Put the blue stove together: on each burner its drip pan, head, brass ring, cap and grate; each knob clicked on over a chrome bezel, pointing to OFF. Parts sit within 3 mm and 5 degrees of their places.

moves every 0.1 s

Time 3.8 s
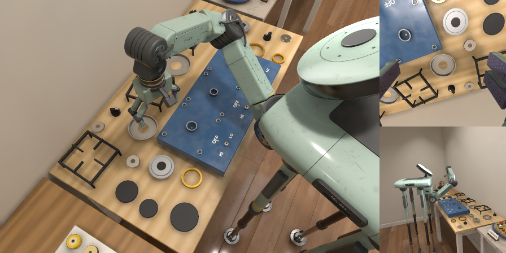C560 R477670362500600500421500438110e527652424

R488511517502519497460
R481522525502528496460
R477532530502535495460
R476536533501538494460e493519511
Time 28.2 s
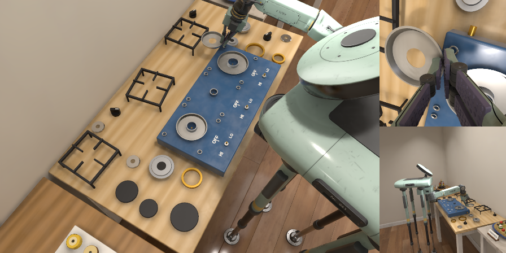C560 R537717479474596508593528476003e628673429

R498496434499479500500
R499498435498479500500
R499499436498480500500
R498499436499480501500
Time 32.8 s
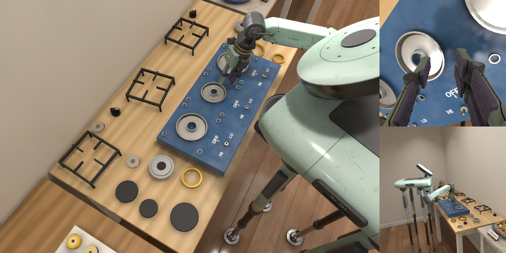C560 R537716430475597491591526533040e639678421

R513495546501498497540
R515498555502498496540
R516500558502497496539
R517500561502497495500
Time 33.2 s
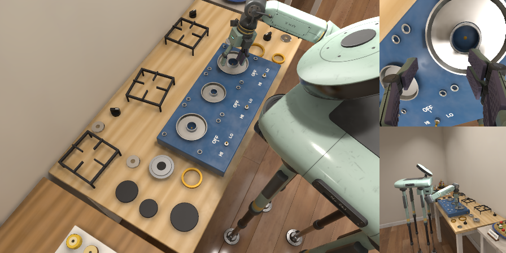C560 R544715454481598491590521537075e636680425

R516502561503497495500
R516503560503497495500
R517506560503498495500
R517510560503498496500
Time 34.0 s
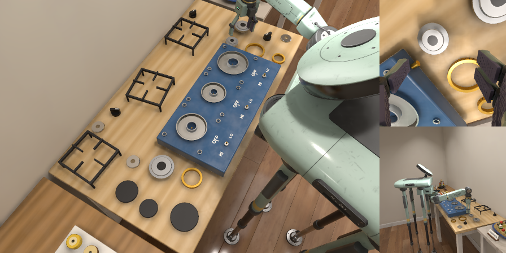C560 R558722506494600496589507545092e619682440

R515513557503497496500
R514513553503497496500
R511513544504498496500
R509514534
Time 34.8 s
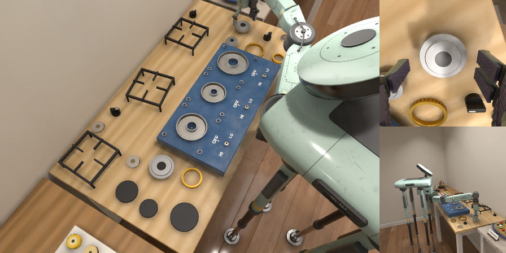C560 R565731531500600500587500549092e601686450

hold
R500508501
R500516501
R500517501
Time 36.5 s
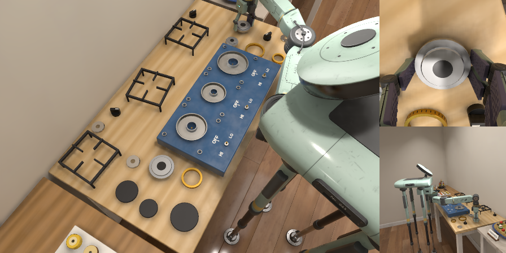C560 R565738531500600500587500549075e602689450

R495480487
R490474476500499500500
R484472463500497500500
R480474453499496500500
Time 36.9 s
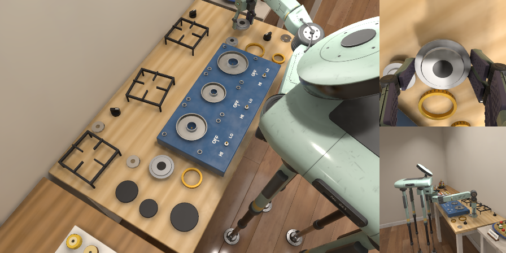C560 R561727521500600501586499551075e609683446

R478477447499496500500e522490486
R477479446499497501500
R477481446499497501500
R475483443498496500500
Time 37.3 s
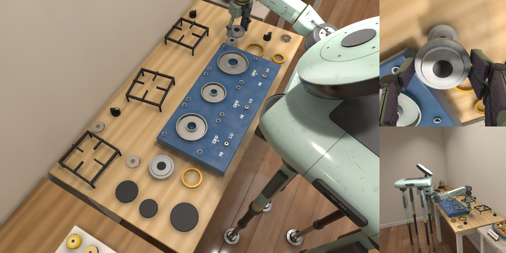C560 R551718498500600502583499555075e618678440

R475488443498496500500
R476492443499496500500
R476496443499496500500
R475498442499496500500
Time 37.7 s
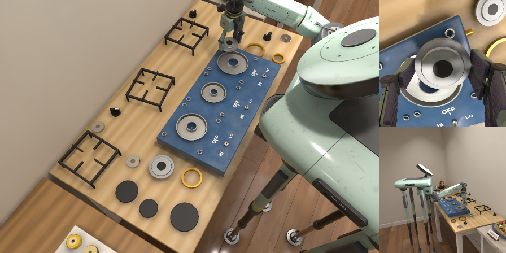C560 R540714473501600502580499560075e620674436

R475499443498496501500
R475500443498496501500
R475500442499496500500
R475500441499496500500
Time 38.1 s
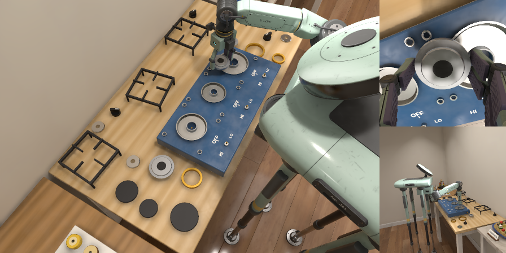C560 R530714448501600501576499565075e618670436

R475499442499496500500
R474499442499496501500e473496513
R474500441499496501500e466501518
R475500443498496500500e458502520
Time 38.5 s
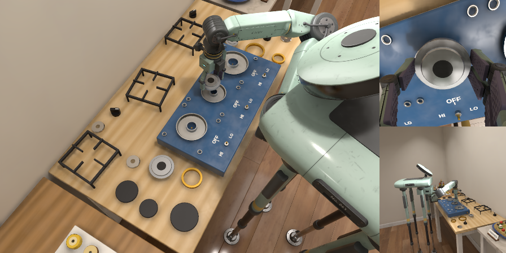C560 R519714422500600502572499569075e606666440

R475499442499496500500e451500518
R474500441499496501500e442503517
R475500444499496501500e439502513
R477500448499496500500e438501508
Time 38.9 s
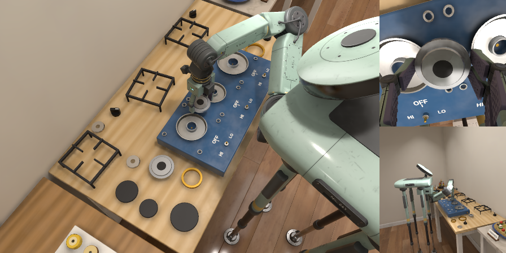C560 R508714397500600501568499573075e582666447

R481502456499497500500e446501503
R485504466499498500500e454507502
R491505479e471509503
R495505490499499501500
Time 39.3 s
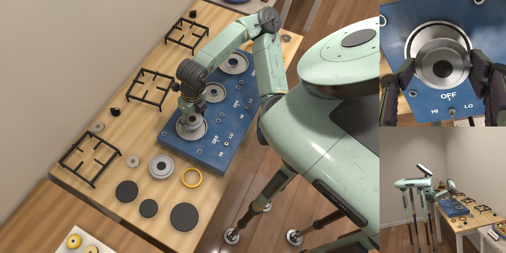C560 R502716382501600501566499575075e562667448

R498503496
hold
hold
hold
R500500501
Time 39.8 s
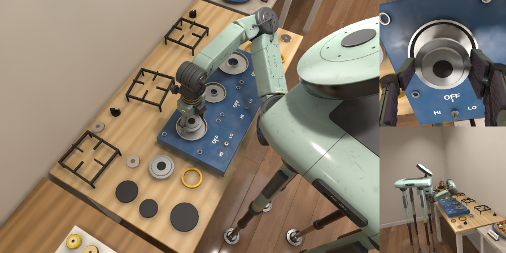C560 R502717381500600500565500576075e561668448

R500502501
R501504500
R500505500
R500505500
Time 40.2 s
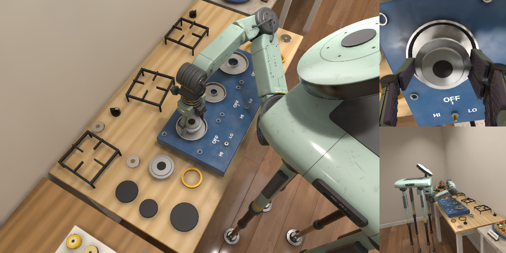C560 R502719382500600500565500576075e561669448

R500505500
R500505500
R500504500
R500504500
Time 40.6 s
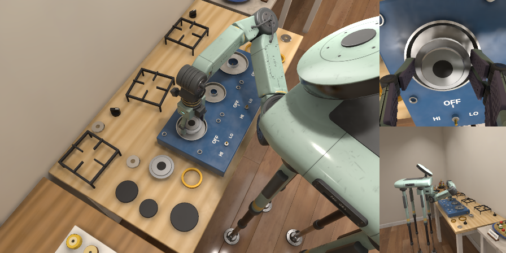C560 R502721381500600500565500576075e561669449

R500505500
R500504500
hold
hold
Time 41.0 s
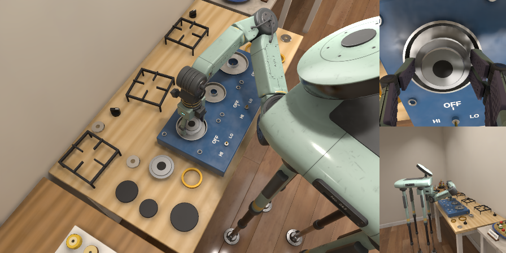C560 R502722381500600500565500576075e561670449

R500501500500500500513
hold
hold
hold
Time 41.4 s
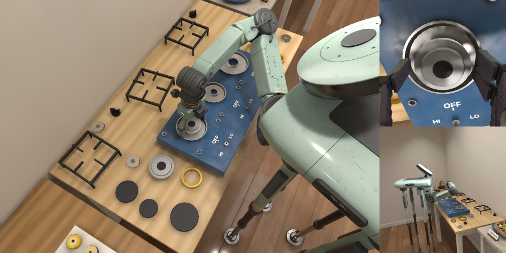C560 R502722381500600500565500576088e561670449

hold
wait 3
R500494500500500500520
R499487499
R495480493500503500500
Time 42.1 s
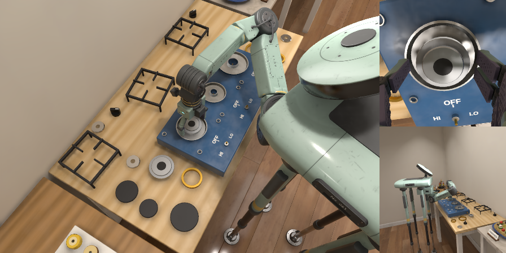C560 R501720381500600500565500576094e561669448

R488477485500506500500e476492492
R477484471500510500500e452497487
R467493458500515499500e435500481
R463504453500517500500e431505475
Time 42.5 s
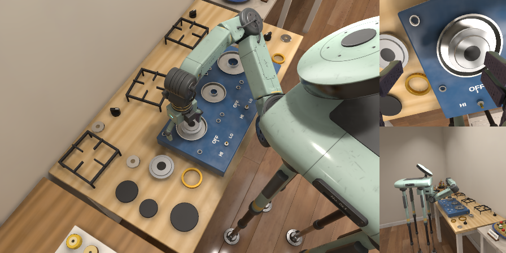C560 R492713369501600500576499565108e543666442

R463512453500517501500e436510472
R467522457500515501500e445512472
R471530462499513501500e457511474
R480534474499509501500
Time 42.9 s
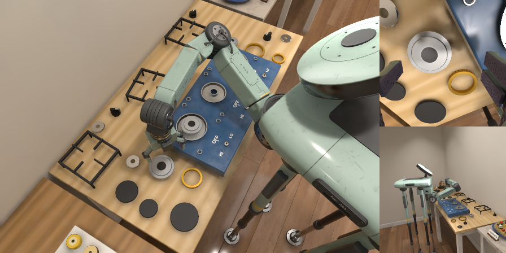C560 R477721350501600501589499546108e518670430

R489532487499505501500
R496523495499503501500
R499515499
R500507500
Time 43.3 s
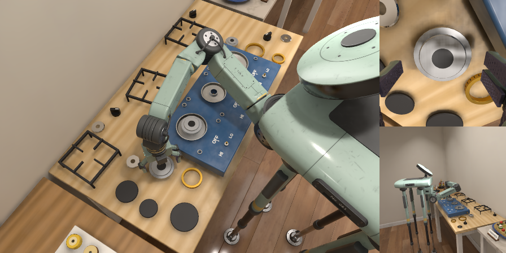C560 R475732347501600500591500541108e514673428

hold
hold
hold
R500508501
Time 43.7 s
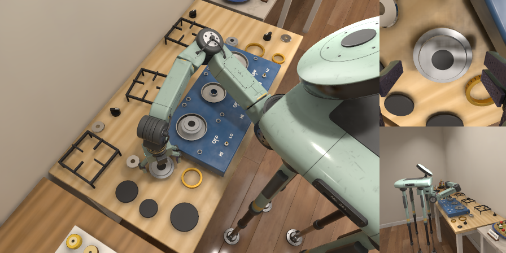C560 R475733347500600500591500541108e514673428

R499516501
R499517501
R500512500
R501507500
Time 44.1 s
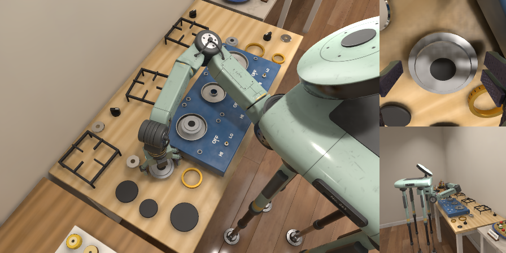C560 R474739347500600500591500541108e513676429

hold
hold
R500499500500500500478
hold
hold
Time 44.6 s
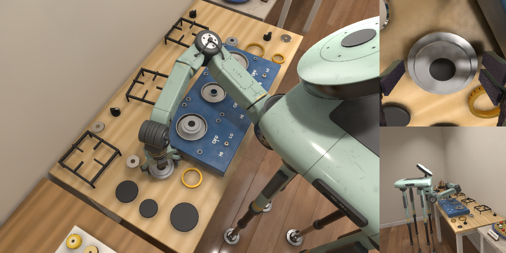C560 R475739347500600500591500541100e513676429

hold
hold
hold
R500499500
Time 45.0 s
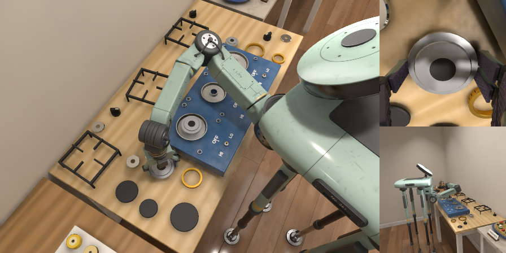C560 R475739347500600500591500541090e513676429

R500495500500500500495
R500487500
R500474501
R502462504e507487500
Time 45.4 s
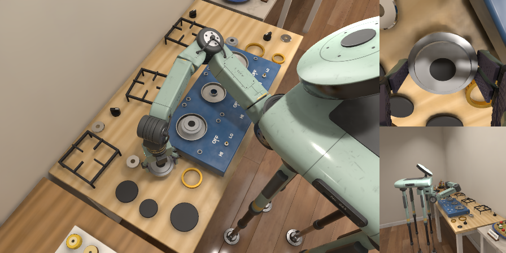C560 R475731347500600500591500541090e515673428

R509458514e516487507
R516458525e526488515
R522466535e534494522
R527474543e542500527
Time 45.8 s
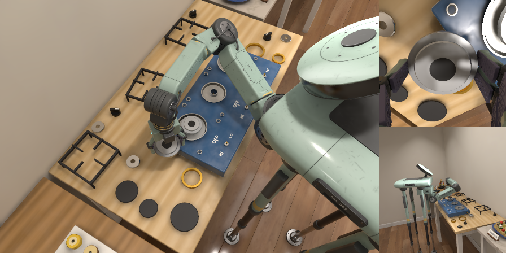C560 R482714360499600499591501541090e526669435

R530485548e546508529
R532492550e550514530
R533497552
R532500551e562508520
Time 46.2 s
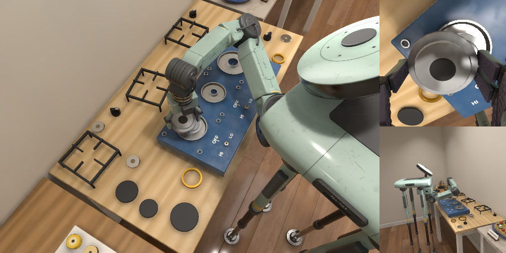C560 R496711381499600499591501541090e548674448

R533500552e572502514
R533500552e574498505
R533501552e574498498
R532502551e570499492
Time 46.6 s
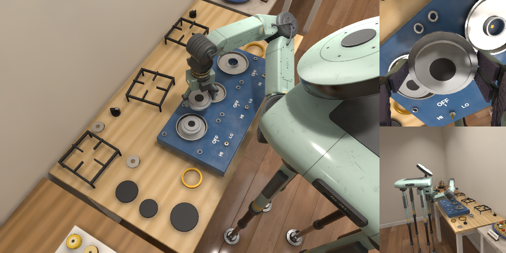C560 R511711404500600499591501541090e580675451

R532503551e566498486
R532503551e561499482
R533503552e557499478
R533503553e549500477
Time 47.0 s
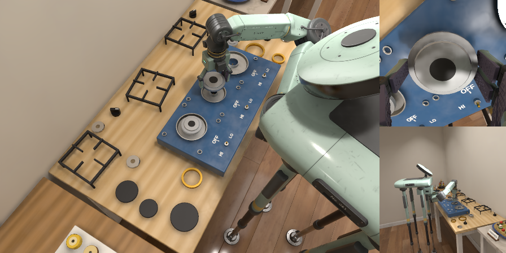C560 R525713427500600499591501541090e608675444

R533504553e542496475
R532504551e534500479
R531503549e527497480
R529504547e521499484
